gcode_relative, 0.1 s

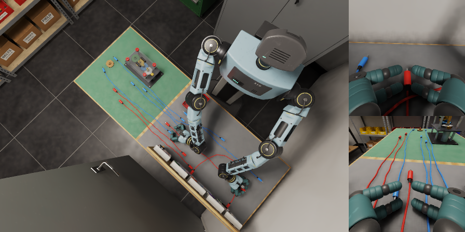R 483 -200 872, -4 -88 -47, -100 4 0, 15, tips 19 -16 109, 19 15 109, -19 15 109, -19 -15 109. L 562 380 872, 13 87 -47, 99 -15 0, 14, tips 19 15 109, 19 -15 109, -19 -15 109, -19 16 109. Base. Camera 569 -132 2213, -12 -8 -99, -54 84 0

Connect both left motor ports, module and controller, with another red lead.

T1 G91 G1 X0.3 Y-0.5 Z-1.9 A0.0 B0.0 C0.0 S14.8
T2 M100 (ring) 0.0 -1.2 0.5
